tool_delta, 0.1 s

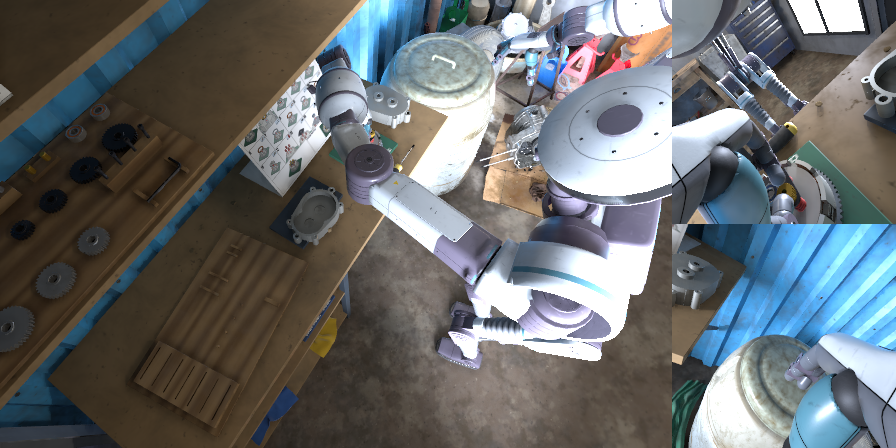R 561 1033 1072, 1 100 0, -68 0 73, 119, tips 21 -14 152, 30 130 154, 6 130 155. L 15 1088 861, 1 100 0, -67 1 74, 3, tips 25 -41 133, 27 -75 135, 9 -54 84. Base. Camera 1185, -5 90 43, 100 5 0

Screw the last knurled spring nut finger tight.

R500500500t500500500 L501500501500501500497t500499500i500501500m500500501 B500500500
